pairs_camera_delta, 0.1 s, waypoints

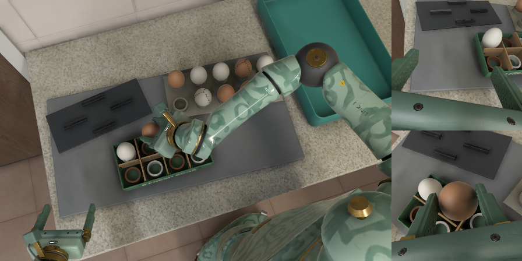R -119 -1 934, -61 -10 78, 49 -83 28, 51. L -310 195 856, -1 -62 78, 100 -2 0, 100. Base. Camera 1044, 0 -33 -94

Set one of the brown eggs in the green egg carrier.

R: position x=-20 y=+13 z=+9 rotation rx=-0.1 ry=-0.7 rz=-0.5 grip=-2 | L: position x=+0 y=+0 z=-1 rotation rx=+0.1 ry=-0.2 rz=+0.2 | base forward=+0 left=+0 turn_left=+0.0
